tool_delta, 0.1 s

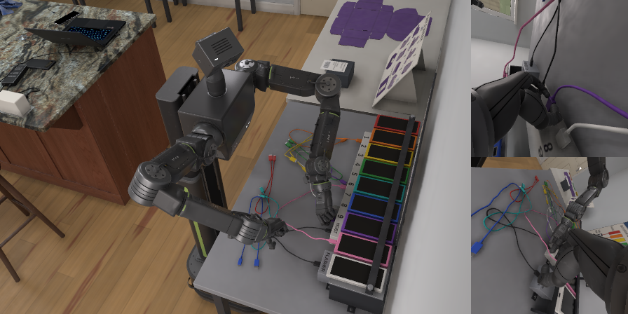R -4 1210 812, 31 94 -13, 40 -1 92, 16, tips 14 19 91, 14 59 92, 6 37 62, -8 34 55, -18 33 50. L 190 1350 975, 49 84 -22, 43 -2 90, 10, tips 18 -24 91, 14 -54 93, 6 -38 53, -9 -37 47, -18 -35 43. Base. Camera 1370, -8 71 70, 99 11 0

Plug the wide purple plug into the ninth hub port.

R500500500500500500501t500500500i500500500m500500500l500500500 L511500495500500496507t497505500i499495499m500502506r500501503l500502504 B500500500
